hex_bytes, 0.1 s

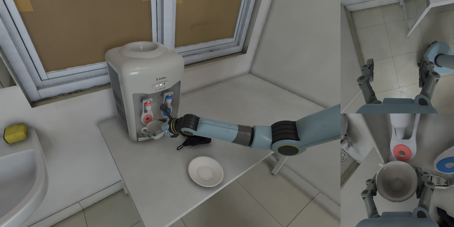R -65 574 613, -66 57 49, 59 0 81, 85. L -120 525 -107, -11 91 41, 95 -3 31, 104. Camera 669, 1 62 79, 100 -2 0

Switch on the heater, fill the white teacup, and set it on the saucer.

800800800800800800462800800800800800800000
